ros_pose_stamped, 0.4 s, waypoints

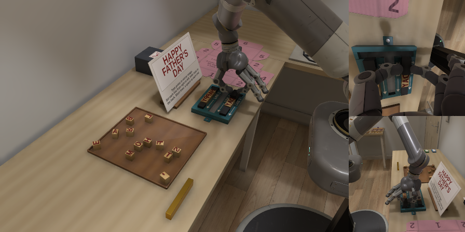R 419 -263 45, -24 4 -97, -96 14 24, 16, tips 0 -22 158, 30 106 170, 0 18 160, -30 106 170. Camera 294 713 697, 28 -73 -63, -93 -36 0
pose: {position: {x: 0.4186, y: -0.2630, z: 0.0454}, orientation: {x: 0.649, y: -0.751, z: -0.093, w: 0.077}}
gripper: {position: 0.0165}
thumb: {thumb_x: 0.0000, thumb_y: -0.0217, thumb_z: 0.1578}
index: {index_x: 0.0303, index_y: 0.1061, index_z: 0.1702}
middle: {middle_x: 0.0000, middle_y: 0.0181, middle_z: 0.1599}
ring: {ring_x: -0.0303, ring_y: 0.1061, ring_z: 0.1702}

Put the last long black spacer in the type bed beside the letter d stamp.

pose: {position: {x: 0.4202, y: -0.2628, z: 0.0419}, orientation: {x: 0.650, y: -0.752, z: -0.081, w: 0.071}}
gripper: {position: 0.0019}
thumb: {thumb_x: 0.0000, thumb_y: -0.0198, thumb_z: 0.1565}
index: {index_x: 0.0303, index_y: 0.1057, index_z: 0.1704}
middle: {middle_x: 0.0000, middle_y: 0.0146, middle_z: 0.1582}
ring: {ring_x: -0.0303, ring_y: 0.1057, ring_z: 0.1705}
